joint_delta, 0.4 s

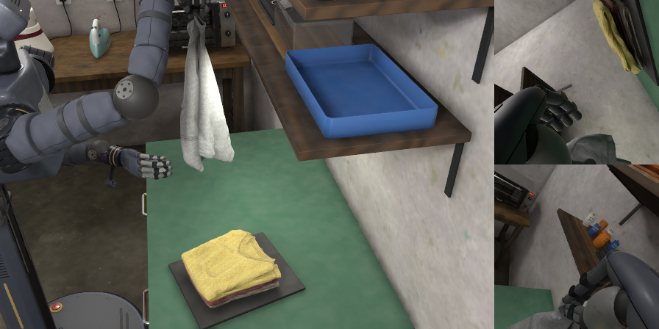R joints 111 19 -57 78 94 -78 11, 529 37 1428, 17 26 -95, 52 80 30, 0, tips 14 37 125, 21 49 125, 7 49 126, -13 47 122, -28 49 109. L joints -23 9 -32 129 13 -14 -97, 411 -2 983, 99 0 -10, -2 99 -17, 52, tips 15 -13 124, 21 -81 125, 4 -81 125, -13 -81 122, -28 -83 109. Torso joints 748. Base. Camera 387 -1309 1856, 17 81 -56, 98 -22 -2

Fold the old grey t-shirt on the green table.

R533504457541416494650500t504533484i498482491m498490494r500499500l500500500 L497503498489513537512501t500500500i500500500m500500500r500500500l500500500 B500500500
